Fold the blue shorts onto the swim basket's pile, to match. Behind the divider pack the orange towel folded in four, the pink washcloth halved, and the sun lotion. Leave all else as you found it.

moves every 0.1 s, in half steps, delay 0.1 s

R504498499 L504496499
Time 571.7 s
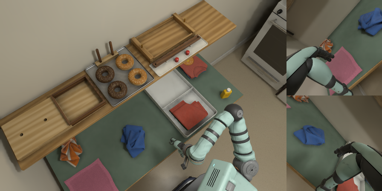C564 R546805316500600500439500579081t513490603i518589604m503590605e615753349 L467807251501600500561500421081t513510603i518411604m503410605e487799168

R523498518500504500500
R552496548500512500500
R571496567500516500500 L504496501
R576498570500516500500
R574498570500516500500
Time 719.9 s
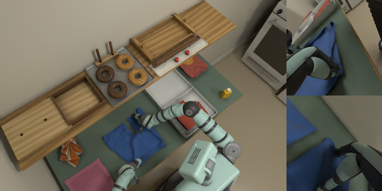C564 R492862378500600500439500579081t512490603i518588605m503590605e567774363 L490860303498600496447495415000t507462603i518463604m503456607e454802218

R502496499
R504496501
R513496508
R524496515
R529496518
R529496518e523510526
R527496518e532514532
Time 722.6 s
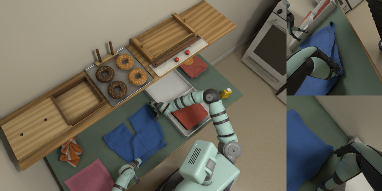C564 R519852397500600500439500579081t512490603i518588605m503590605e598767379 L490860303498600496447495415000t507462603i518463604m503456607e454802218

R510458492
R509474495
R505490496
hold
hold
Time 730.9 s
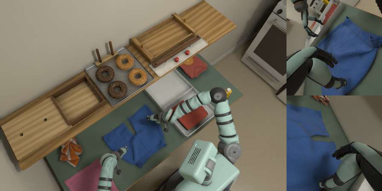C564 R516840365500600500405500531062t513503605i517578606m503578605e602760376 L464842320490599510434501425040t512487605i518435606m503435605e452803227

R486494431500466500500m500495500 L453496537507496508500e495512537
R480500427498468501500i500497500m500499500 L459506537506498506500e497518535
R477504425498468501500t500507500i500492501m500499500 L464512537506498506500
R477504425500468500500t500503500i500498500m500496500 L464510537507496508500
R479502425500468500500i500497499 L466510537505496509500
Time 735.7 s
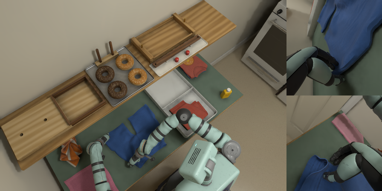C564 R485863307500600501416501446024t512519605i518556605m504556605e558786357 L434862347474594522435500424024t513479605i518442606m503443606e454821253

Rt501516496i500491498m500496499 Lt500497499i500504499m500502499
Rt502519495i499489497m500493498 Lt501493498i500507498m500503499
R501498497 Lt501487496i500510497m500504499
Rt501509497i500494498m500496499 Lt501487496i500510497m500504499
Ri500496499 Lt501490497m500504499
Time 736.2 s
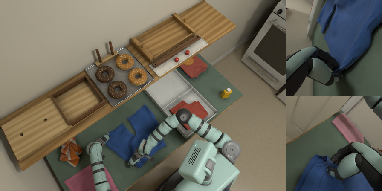C564 R484863307500600501416501446003t514534601i517547603m504551604e558787357 L433863347474594522435500424007t514468602i518451603m503447604e454821253

Li500504499
Rt500506498i500495499m500497499 Li499504499m500503500
Lt500495499i499505499
Rt501507498m500496499 Li499506499m500503500
Ri500494498 Lt500493498
Rt501508498 Li500507498m500503499
Rm500496499 Lt501492497i500508497m500503499
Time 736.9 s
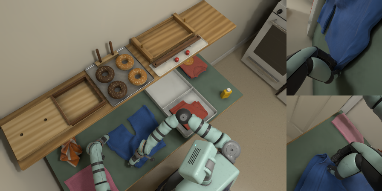C564 R484863307500600501416500446001t514534602i518547604m503549604e558787357 L433863347474594522435500424001t513465602i517452604m503451604e454821253

R504496499i499493498 L502494499m500504499
R504486501t500509497 L504478501t501491497
R504474501m501496499 L505460503
R507470502i499492497m501496499 L508454504
R509468503t501510496m500495499 L512452504499498498500i500509497
R513468506i500491497 L515454508501498497500
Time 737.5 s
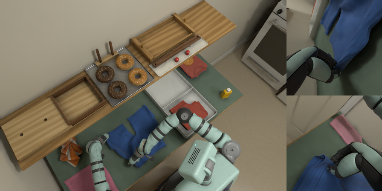C564 R485858308500600501416500446000t514534603i517547604m504548604e560783358 L434855348474594522435500424000t514465602i517452604m503452604e453817253

R515470506i500491497 L519454513502498499500
R515472508t501511496 L521456514501496497500t500490497i499509497m501504499
R518472509 L524456515501496497500t500490496
R520472510500502500500m501496498 L527458518503496497500e501480516
R521474512i499491496m501495498 L530460520503496497500t500489495i499510496m500504498
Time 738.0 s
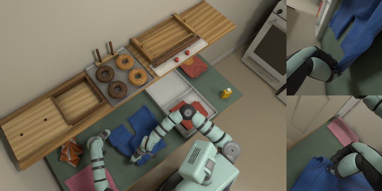C564 R488851310500600500415500447000t514534603i518546605m503547605e564778362 L439844352475594523438502422000t514465603i518453605m504452605e452812256

R521476514 L532462521503496497500t500489496
R524476515 L535464524503496497500
R526478515500502500500e524484515 L536466526503496497500
R527480517e524486515 L539470527503494497500
R528480516e524488515 L541472529505494496500
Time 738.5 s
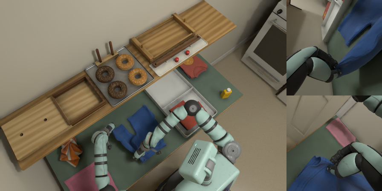C564 R494845315500600501415500448000t514534603i518546605m504547605e571773366 L448835359477594524441507419000t514465603i518453605m504453605e453808261

R529482518 L544474530505494496500m500504498
R530484520500502500500 L546476531503494497500
R532488519 L546478531505494496500
R532488519499502498500 L547482533505494496500
R532490521 L547486533505492496500
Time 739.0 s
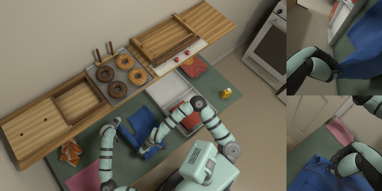C564 R501841320500600500414500449000t514534603i518546605m504547605e579769370 L459829368479594527447512416000t514465603i518453605m503453605e455806268

R532492521500502500500 L547490533505492496500
R532494521 L547492535504494494500
R534496520 L549494534504494494500
R534498520500502500500 L549498532505494496500
R532500519 L549500532505494496500
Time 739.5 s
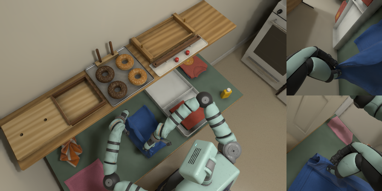C564 R510840327500600500413500450000t514534603i518546605m504547605e588768375 L472828378482594529453517413000t514465603i518453605m503453605e459806276

R532502519 L547502533505494496500
R532504519500502500500e529500511 L547508533505492496500
R530506520 L546510531505492496500
R529506518 L544512530505494496500
R528508516499502498500 L541514529505494496500
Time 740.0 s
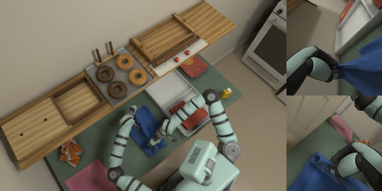C564 R518842333499600500413500451000t514534603i518546605m504547605e597769379 L484830388483593532460523411000t513465603i518453605m503453605e464808285

R526512515 L540520527503494497500t501488495
R524514515 L539522527503496497500e527510529
R526514515 L536524526503496497500
R523516513 L535526522503494497500
R521518512500502500500 L532528519503494497500
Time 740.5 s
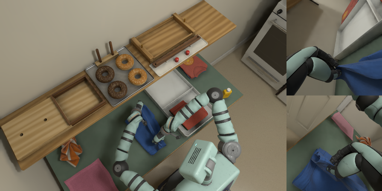C564 R524846338500600500412500452000t514534603i518546605m504547605e603772382 L494837396485593533465526410000t513466603i518453605m503453605e470812292

R518518511 L529530518503496497500
R518520509 L527532517503496497500
R517522507 L522534516503496497500
R515522506 L521536512
R512522504502502499500 L518536509502498499500
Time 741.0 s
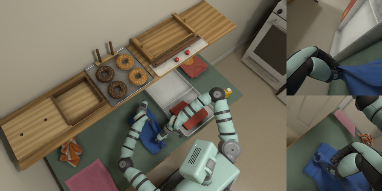C564 R529852342500600499412500453000t514534603i518546605m504547605e607776384 L501847402486593535470529409000t513466603i518453605m503453605e476818296

R509524501 L513536508504498499500
R506524500500500500500 L510538505
R504524501 L508540504
R504524499 L504538501500498500500
R503514497 L504522499
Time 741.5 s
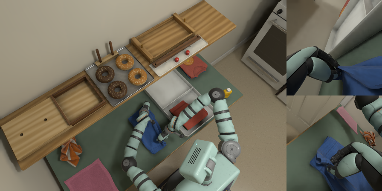C564 R531860343500600500411500454000t514534603i518546605m504547605e607780386 L504859404486592536471531409000t513466603i518453605m503453605e480825298

hold
hold
hold
R503498497 L502496499
R504498501t500508498i500494498m500498499 L503496501t501493497i499507498m500503499
R506498500t499500500i500500499m500501500 L505496503t500501500i500501500m500499500
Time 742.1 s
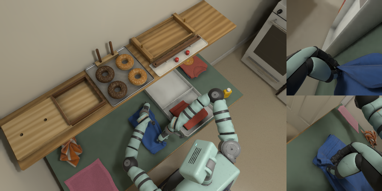C564 R531861343500600500411500454000t514534603i518546605m504547605e607781386 L505861404486592536471531409000t513466603i518453605m503453605e481826298

R506496500t499495501i500504500m500504500 L505496503t499506501i500496500m500496500
R506496500t499491501i500507501m500507500 L505496503t499509501i500493500m500494500
R506496500t499493501i500506501m500504500 L505496503t500507501i500494500m500496500
R506498500t500493501i500507501m500506501 L505494503t500507501i500493501m500495501
R504498501t500497500i500503500m500502500 L505494503t500503500i500497500
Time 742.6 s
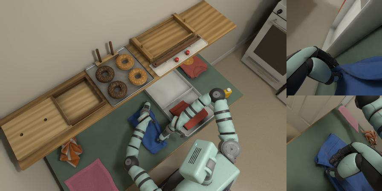C564 R533861344500600500411500453013t512526604i518552605m504552605e609781386 L506860406486592535471531409014t512474604i518448605m503447605e483825299

R504496501t500495500i500505500m500506500 L504496501t500505500i500495500m500495500
R504496501t500499500i500501500m500501500 L504496501t500502500i500498500m500498500
R506498500t500494500i500505500m500506500 L504496501t500506500i500495500m500495500
R506496500t500498500i500502500m500502500 L505494503t500503500i500498500m500498500
R506488500t500493500i500506500m500506500 L504488501t500506500i500494500m500494500
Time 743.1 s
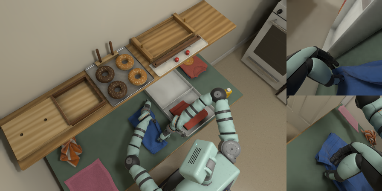C564 R534861345500600500411500454024t512521605i518558605m504558605e611780386 L507860407486592536471531409025t512479604i518442605m503442605e484825301

R506482500t500498500i500502500m500501500 L504482499t500502500i500498500m500498500
R506480500t500493500i500506500m500506500e505486496 L504480499t501506500i500494500m500494500
R504478499500502500500t500498500i500502500m500502500e505486496 L503478497t501502500i500498500m500498500
R506472498500510500500t501495500i500505500m500505500e509480497 L497470484496494499500t500507500i500493500m500493500
R507464496500518500500t501499500i500501500m500501500 L492462469492488496500t500502500i500498500m500498500
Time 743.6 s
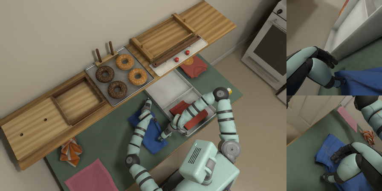C564 R535857346500600500411500454035t512515605i518563605m504563605e613777386 L508857408486592536471531409036t513485604i518436605m503436605e484823301

R508462493500522500500t500497500i500503500m500503500 L491462459490486495500t500507500i500493500m500493500
R509462495500524500500t500498500 L491462459491486497500t500502500i500499500m500499500
R507464496500524500500t500497500i500503500m500503500 L489462461491486497500t500507500i500494500m500494500
R507466496500522500500 L488464464491488497500t500507500i500493500m500493500e480474492
R505478496502512499500m500501500 L494476477493492498500
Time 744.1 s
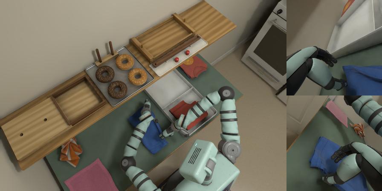C564 R538846346500600499403499475042t513512605i518567605m504567605e619770383 L505846397486596525485523404050t512492605i518430605m503430605e476817297

hold
R501498497500500500500
hold
hold
hold
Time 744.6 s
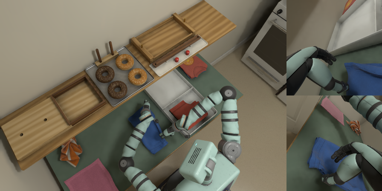C564 R538845346500600500402500479044t513511605i518568605m504568605e620769383 L504845396485596522488521403060t512497604i518424605m503424605e476816297

R498496494 L499496496
L498498494
R498498494
hold
hold
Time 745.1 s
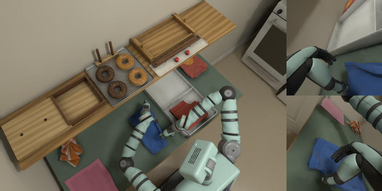C564 R538845345500600500402500479044t513511605i518568605m504568605e619769383 L504845395485596522488521403060t513497604i518424605m503424605e475816296

hold
L506502485496512501500t500496500i500504500m500505500
L510508473491524503500t500495500i500503500m501501500
L511512469491528503500t500498500m500502500
L510512467491528503500t500494500i500506500m500505500
L510512467489526506500i500510500m500511500
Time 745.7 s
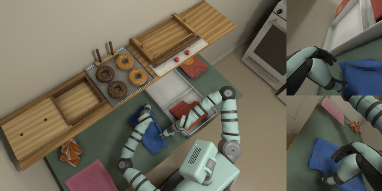C564 R538845345500600500402500479044t513511605i518568605m504568605e619769383 L506847390487597519471515406054t513493605i518427605m503427605e472817293

L511512469489526506500t500493500i500512500m500512500
L511512469489528504500t500490500i500510500m500511500
L513512468489528504500t500489500m500506500
L513512470491526503500t500490500i500505500m500505500
L510512472491524503500t500494500i500505500m500505500
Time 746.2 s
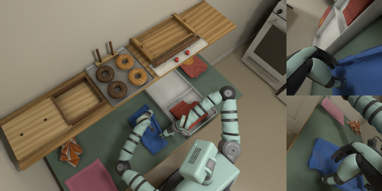C564 R538845345500600500402500479044t513511605i518568605m504568605e619769383 L509852382486598513447504415028t513481605i518441605m503441605e471817291

L508518480492516503500t500496500i500505500m500505500
L506526494t500500499i500501500m500501500
L506528500t500494498i500503499m500502499
L508526499t500499500i500502500m500502500
L514516504504498499500t500498500i500503500m500502500
